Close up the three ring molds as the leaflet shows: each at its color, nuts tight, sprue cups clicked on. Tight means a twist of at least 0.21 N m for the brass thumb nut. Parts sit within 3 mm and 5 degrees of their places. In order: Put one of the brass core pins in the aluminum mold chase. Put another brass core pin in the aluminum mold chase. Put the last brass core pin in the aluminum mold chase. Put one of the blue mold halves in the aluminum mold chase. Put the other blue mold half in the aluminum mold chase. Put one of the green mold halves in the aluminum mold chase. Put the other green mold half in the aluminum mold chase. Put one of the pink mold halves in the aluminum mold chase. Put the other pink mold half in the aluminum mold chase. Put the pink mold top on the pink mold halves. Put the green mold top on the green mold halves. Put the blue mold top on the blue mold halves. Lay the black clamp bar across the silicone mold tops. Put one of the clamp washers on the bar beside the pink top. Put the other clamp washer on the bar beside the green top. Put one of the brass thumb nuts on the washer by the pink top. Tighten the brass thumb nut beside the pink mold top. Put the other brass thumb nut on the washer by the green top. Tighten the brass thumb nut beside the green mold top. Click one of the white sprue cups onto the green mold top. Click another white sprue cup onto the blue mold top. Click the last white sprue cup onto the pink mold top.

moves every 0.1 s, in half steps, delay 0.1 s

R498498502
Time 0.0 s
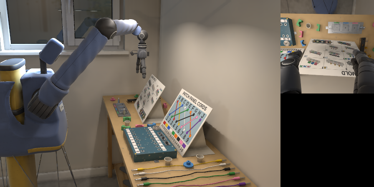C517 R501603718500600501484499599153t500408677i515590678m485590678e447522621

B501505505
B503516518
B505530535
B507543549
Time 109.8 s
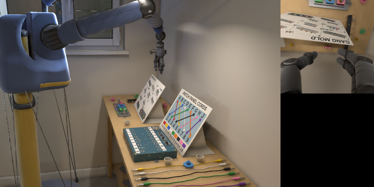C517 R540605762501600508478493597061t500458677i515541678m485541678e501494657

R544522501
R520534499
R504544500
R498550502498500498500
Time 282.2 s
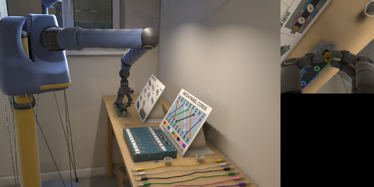C517 R471670719500600500433500426019t500479658i515519659m485519659e505535630

R492498502500598500500i500498499m500499500
R492498504500598498500
R494498504500598498500t500502500e500514492
R494498504500596500500
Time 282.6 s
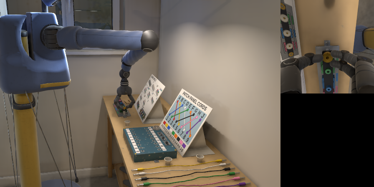C517 R471670718500600500400500499019t500477658i515518659m485518659e505538628

R494498504500596500500
R494498502498594500500e500512492
R494498504498592500500
R494498504500592500500e498508492
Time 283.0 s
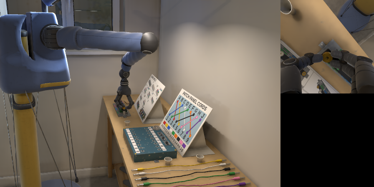C517 R471670718500600500424500565020t500477659i515518660m485518659e505541627

R494498504500594498500m500501500
R494498504500596498500i500500499
R494498504500594500500e498512488
R494500504500594500500
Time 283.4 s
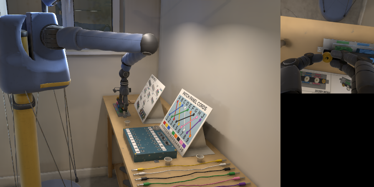C517 R471670718500600500484500599020t500476659i515518659m485519659e505543626

R494498506500594498500t500505498i500499500m500499499
R494498506500594498500e498516492
R496498506500586500500
R496498506500570500500e498508494
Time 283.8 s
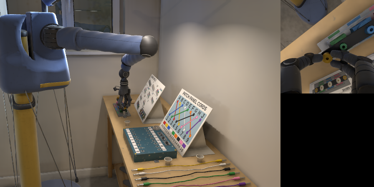C517 R470670718500600500552500585020t500477659i515518659m485520659e504545625

R496498506500548498500t500502499m500499500
R496498506500520498500t500499500m500499500
R496498504500492500500t500498500i500502500m500501500
R496498504500466500500t500497500i500503500m500503500
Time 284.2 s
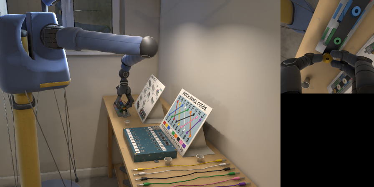C517 R470670718500600500579500561020t500477659i515518659m485520659e504546625

R498498504500440500500t500497500i500504500m500504500e500492500
R498498502500418500500i500503500
R498496500500406500500
R498498500500406500500e500488498
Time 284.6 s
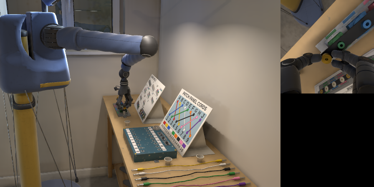C517 R470670719500600500549500587027t500473659i515521659m485524660e504545626

R498498500500406500500
R498496502500406500500
R498496502500406500500e500488498
R498496502500408500500
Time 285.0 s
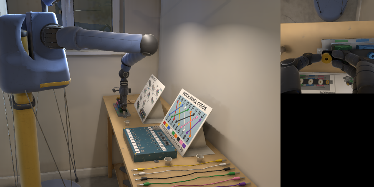C517 R470670718500600500489500599028t500473659i515522659m485524660e505543626

R498498502500406500500
R498498502498406500500
R498498502498406500500
R498496502500406500500t500501499e502482500
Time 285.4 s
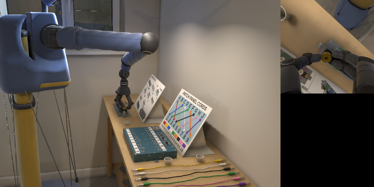C517 R470670718500600500427500568029t500472659i515522659m485524660e505541627

R498496500500406500500
R496498500500408500500i500501500
R496498500500406500500i500502500e500490498
R498498502500406500500t500501500i500502501
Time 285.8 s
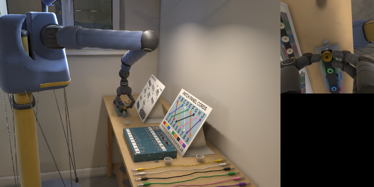C517 R470670719500600500400500496028t500473658i515522659m485524660e505538629

R498498502500406500500
R496498502500406500500i500501501e500490502
R496496502500404500500
R496496500498402500500
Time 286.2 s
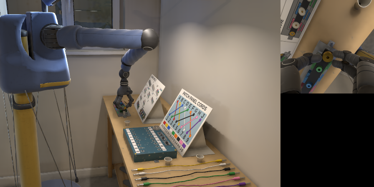C517 R470670719500600500421500438028t500474658i515524660m485524660e506535630

R498496500500402500500i500501500e500486504
R498498502500402500500
R498498502500402500500
R496500498500402502500e498492500
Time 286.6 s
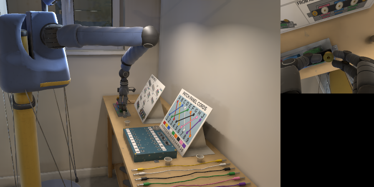C517 R470670719500600500492500400028t500474658i515525660m485524660e506532632

R496496500500402502500
R496496500500404500500
R498496500500404500500e500484500
R496498500500404500500
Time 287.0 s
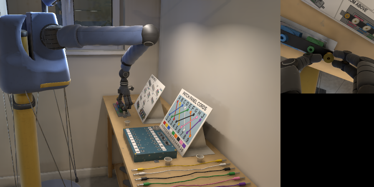C517 R470670719500600500561500421028t500474658i515525660m485524660e506530633

R496496502500408500500t500505500i500495500m500496500
R496498500500426500500t500503499i500498499m500499500
R498498500500444500500t500507497i500495498m500495498e500488498
R498498502500468500500t500510495i500492496m500492496
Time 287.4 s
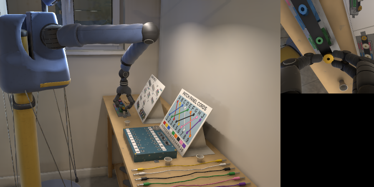C517 R470670719500600500597500475023t500477658i515522660m485522660e506527635

R498496502t500512493i500490495m500490495
Rt500510495i500493497
Rt500509496i500493497m500490496
R498496502500506500500t500507498i500494499m500492498
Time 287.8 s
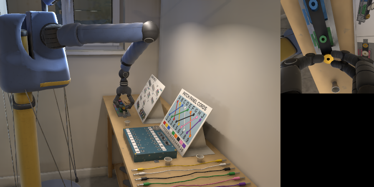C517 R470670719500600500599500489018t500480656i515519658m485521659e506526636

R498496502500526500500i500494498m500492497
R498496502500550500500t500507497
R498498502498574500500t500505497i500496498m500494497
R498498502498588500500t500503499i500497499m500495498e500512488
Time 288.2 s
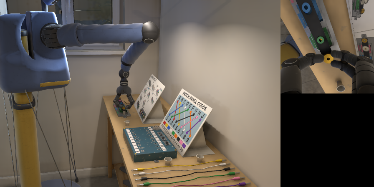C517 R470670719500600501595500470017t500480657i515519659m485521660e506527635

R496498502500596498500t500502499i500498499m500496498
R496498500500596498500i500499499
R494498500500598500500t500502499m500497498e498516488
R494498500500600500500
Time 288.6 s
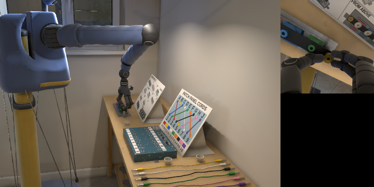C517 R470670719500600500562500422018t500480657i515519659m485521660e506530633

R494498500500598500500
R492498500500598500500i500497499m500495498e502516492
R492498500498598500500t500503499i500496499
R492498502498598500500
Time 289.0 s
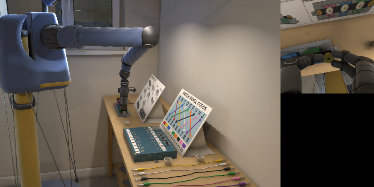C517 R471670719500600501484501401019t500480657i515520659m485521659e506533631

R492498502500598498500
R490498502500598498500
R490498504500598500500e500510496
R490498504500598500500e500506496
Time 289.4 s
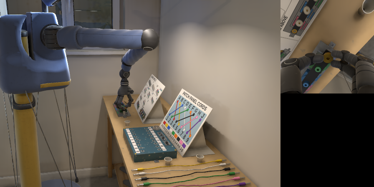C517 R471670718500600500422500437018t500479658i515519659m485520659e505537629

R492498506500596498500t500504499i500498499m500498499
R492498506500594498500
R492498506500594500500m500499500e500514490
R492500506500594500500e500512492
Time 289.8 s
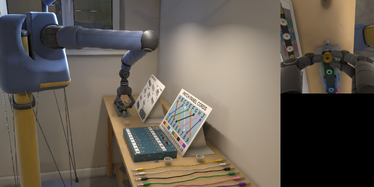C517 R471670718500600500400500505019t500478658i515519659m485519659e505539628

R492500504500594500500m500501501e498514490
R492500504500596500500t500504499i500499499m500499500e498512490
R492500506500594500500
R492500506500594500500m500499499
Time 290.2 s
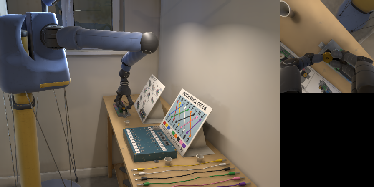C517 R471670718500600500422500562019t500477658i515519659m485519659e505540627

R492500504500594498500t500505498e498516494
R494500504500592498500e498514496
R494500506500594500500
R494500506500594500500t500506498e498516490
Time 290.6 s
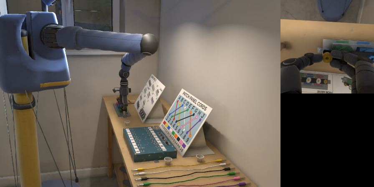C517 R470670718500600500481500598019t500477658i515518658m485518659e505543626

R494498506500592500500i500499500m500498500
R494500506500592500500m500498499e498508496
R494500506500580500500
R494500506500566498500t500505498m500498499
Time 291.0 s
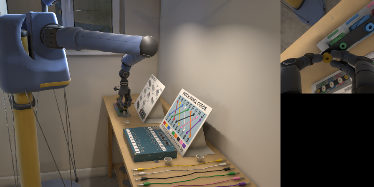C517 R470670718500600500556500583019t500477658i515518658m485519659e504545625

R494500506500540498500t500502499m500499500
R494500506500514500500t500499500i500501500m500499500
R494498506500484500500t500497500i500502500m500501500
R496498504500456500500t500496500i500504500m500503500
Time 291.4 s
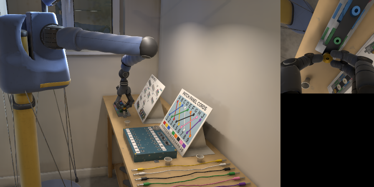C517 R470670718500600500580500561020t500477658i515518658m485520659e504547624

R496500502498432500500e502492498
R496498500498414500500
R498496502500406500500i500502500m500501500e500488498
R498498500500404500500m500501500
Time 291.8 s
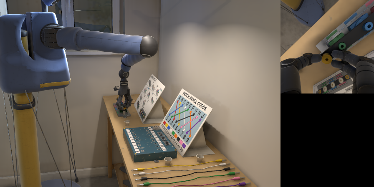C517 R470671719500600500553500585026t500473658i515521658m485522659e504545626

R498498500500406500500t500501500e500488498
R498498502500406500500
R498496502500406500500
R498498502498408500500e502492500
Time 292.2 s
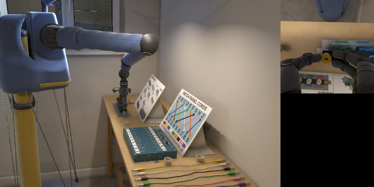C517 R470670718500600500475500597028t500473658i515523658m485523659e505543626

R498498502498406500500
R498498504500406500500e500488500
R498498502500404500500t500502499
R498496502500406500500
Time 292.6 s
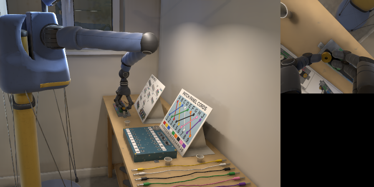C517 R470671718500600500424500565028t500472659i515523658m485523659e505541628

R496496500500406500500t500503499e502488500
R496498500498406500500
R496498502498406500500t500502500
R496498502500406500500e500490500
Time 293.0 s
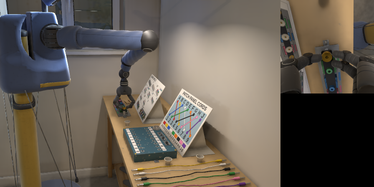C517 R470670719500600500400500491027t500474658i515523658m485523659e505538629

R498496500500406500500
R498496502500406500500
R496498502500406502500t500499500e500488500
R496498500500406500500i500500501
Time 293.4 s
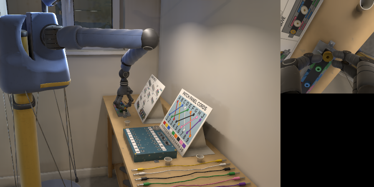C517 R470670719500600500431500428026t500475658i515523658m485523659e506536630

R498498502500404500500
R498498502500404500500e500490500
R498496500500402500500
R496496500500402500500i500499499e500484502
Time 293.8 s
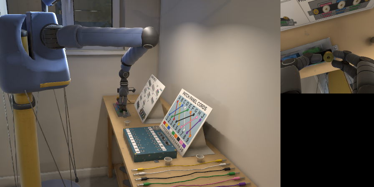C517 R470671719500600500495500400028t500474658i515524660m485523659e506533632

R496498500500404500500
R496498502500402500500i500501500m500501501
R496498500500402500500e498488504
R498496500500402500500i500500501
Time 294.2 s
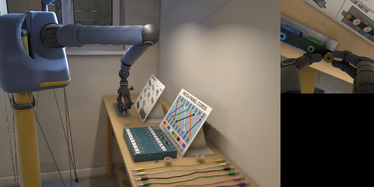C517 R470671719500600500564500423027t500474658i515524659m485524659e506530634

R498496500500408500500t500505501i500501501m500496501
R498494500500428500500m500495500
R496498500498450500500t500505500m500495500e502492502
R496498502498476500500t500500499i500499500m500498499
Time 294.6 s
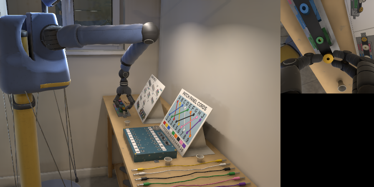C517 R470670719500600501596500473025t500476659i515524660m485523660e506527635

R498498502500494500500t500506496i500494498m500494497
R498500502t500511493i500489495m500490494
Rt500513493i500488495m500488494
R498496502500512500500t500509496i500495498m500491496
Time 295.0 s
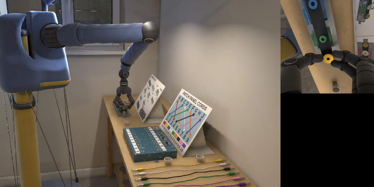C517 R470670719500600500599500489021t500478658i515522659m485521660e506527636

R498496502500534500500t500510495i500494498m500489496
R498496502500558500500
R498496502500580500500t500509495i500495498m500490496e498512490
R496498502500592500500t500510495i500494497m500489495
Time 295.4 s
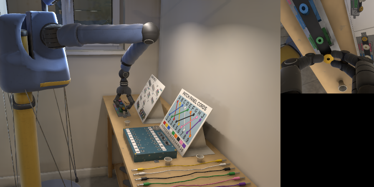C517 R470670719500600500594500465018t500479658i515519659m485521660e506528634

R496498500500596500500t500512494i500492497m500488495
R496498500500598500500i500491496m500487494e498518488
R494498500498598500500t500513493i500490496m500486494
R494498500498598500500
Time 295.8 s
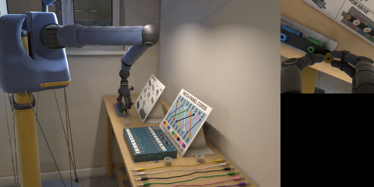C517 R470670719500600501556501417018t500480658i515520659m485521660e506531633

R492498500500598498500e500514488
R492498500500598498500
R490498500500596500500
R490498500500598500500e498518486
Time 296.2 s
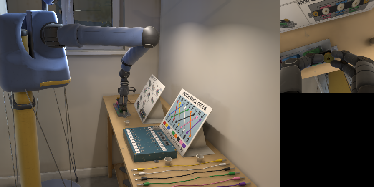C517 R471670719500600500486500401018t500480658i515520659m485520660e506533632

R490498502500598500500e498514490
R488498502500598500500e500514490
R488498504500600500500
R488498504500598498500
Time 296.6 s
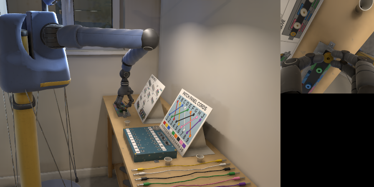C517 R471670718500600500417500444018t500480658i515519659m485519660e505536629

R488498506500598498500e500516492
R490498506500592500500e498510494
R490498508500576500500
R490498508500558498500
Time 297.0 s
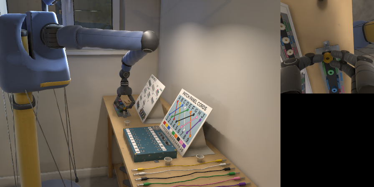C517 R471671718500600500401500512018t500479658i515519659m485518660e505539628

R492498508502550498500
R492498508502544500500
R492498508500540500500
R492498508500540500500e500500500
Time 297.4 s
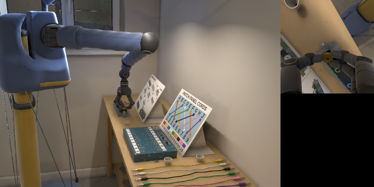C517 R471671718500600500413500550018t500478658i515518659m485518660e505541626

R492498508500542500500e500500498
R494498508500542498500
R494498508500540498500
R494498508500542500500
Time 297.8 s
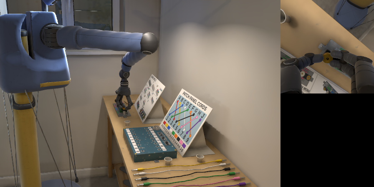C517 R470671718500600500432500574018t500478658i515518659m485518660e505541626

R494498508500542500500
R494498508500542498500
R494498508500542498500
R494498508500542500500e500500496
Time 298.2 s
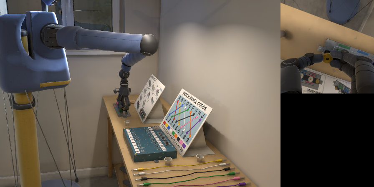C517 R470671717500600500455500589018t500478658i515517659m485518660e504543626

R496498508500540500500
R496498508500536498500
R496498508500528498500
R496498508500518500500
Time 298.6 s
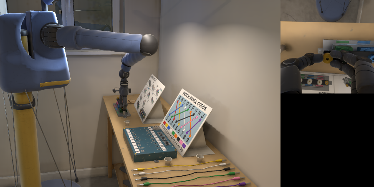C517 R470671718500600500484500599018t500478658i515517659m485518660e504543626

R498498508500514500500t500516492i500495497
R498498508500514500500
R498498508500516498500
R498498506500514498500
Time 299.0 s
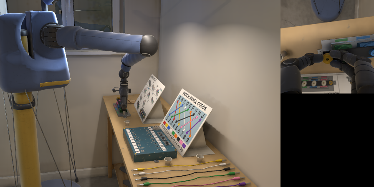C517 R470671718499600500499500600017t500478658i515515658m485519660e504544626

R498498506500514500500
R500498506500514500500
R500498506500514500500
R500498506500514500500
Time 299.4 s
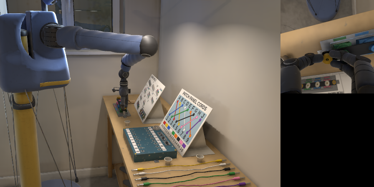C517 R470671718500600500510500600017t500478658i515514658m485520660e504545626

R500498506500514500500
R500496506500516500500t500516492i500499499m500486494
R500496506500516500500
R500498506500514500500e500496498
